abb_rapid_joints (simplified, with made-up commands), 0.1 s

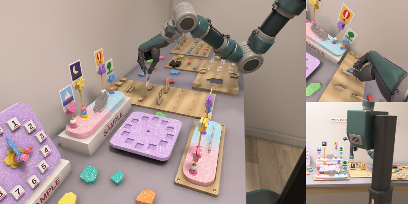R joints 9 21 3 114 -1 -88 33, 520 -315 961, 7 -3 -100, 84 -54 7, 0, tips 15 40 124, 23 51 125, 6 53 124, -10 42 56, -22 41 51. Torso joints 801. Base. Camera 669 381 1255, -20 -83 -52, -97 23 1
MoveAbsJ [9.3,20.7,3.1,114.0,-0.6,-88.4,32.6], v10, fine, tool0;
g_MoveTo 0.0;
Set_thumb [14.8,39.7,124.0];
Set_index [23.2,51.3,125.2];
Set_middle [6.2,53.0,124.4];
Set_ring [-10.2,41.9,56.1];
Set_little [-21.7,41.4,50.9];
Set_torso [801.4];
Set_base [0.0,0.0,0.0];

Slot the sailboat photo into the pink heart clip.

MoveAbsJ [13.2,16.3,-3.6,115.0,-6.6,-93.2,35.0], v400, fine, tool0;
Set_thumb [15.9,46.4,121.8];
Set_index [22.7,47.4,123.9];
Set_middle [6.0,50.7,123.3];
Set_ring [-10.5,42.2,55.9];
Set_little [-21.2,41.4,50.7];
Set_base [-0.1,-0.1,0.0];
